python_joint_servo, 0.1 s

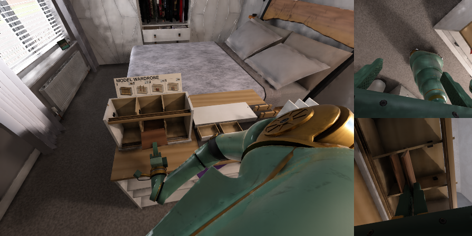R joints 31 25 -91 85 -2 -133 77, 431 -223 910, 86 -52 0, 0 0 100, 5. L joints 92 61 -85 120 129 -114 97, 390 269 1133, 0 0 -100, 0 -100 0, 110. Torso joints 443. Base. Head -43 46. Camera 94 -54 1481, 51 -47 -72, -68 -73 0
right.servo_j([0.547, 0.444, -1.596, 1.484, -0.033, -2.315, 1.345])
right.gripper.move(0.005)
left.servo_j([1.605, 1.065, -1.488, 2.092, 2.255, -1.996, 1.686])
left.gripper.move(0.110)
torso.move(0.443)
base.move(0.000, 0.000, 0.000)
head.move(-0.749, 0.806)

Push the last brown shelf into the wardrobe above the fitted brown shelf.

right.servo_j([0.559, 0.456, -1.608, 1.485, -0.036, -2.295, 1.344])
right.gripper.move(0.000)
head.move(-0.747, 0.807)
